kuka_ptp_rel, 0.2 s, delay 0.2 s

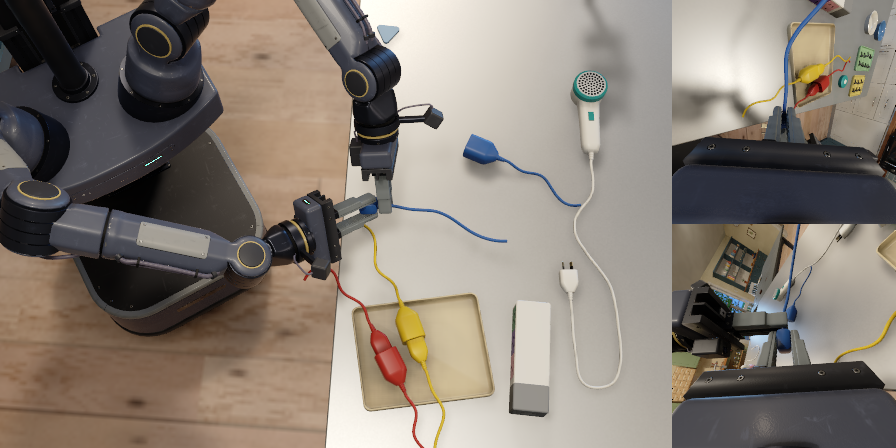R joints -21 74 26 56 44 37 -44, 534 330 134, -3 96 -26, 57 -20 -80, 19. L joints 37 16 20 95 1 37 30, 545 357 141, 56 -21 -80, 65 -50 58, 7. Torso joints 470. Camera 997 73 1401, -34 15 -93, 49 87 -4

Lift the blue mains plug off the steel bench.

R: GRIP(0.0)
L: PTP_REL {A1 0.06, A2 -0.18, A3 0.02, A4 -0.05, A5 0.10, A6 0.22, A7 -0.07}
L: GRIP(23.3)
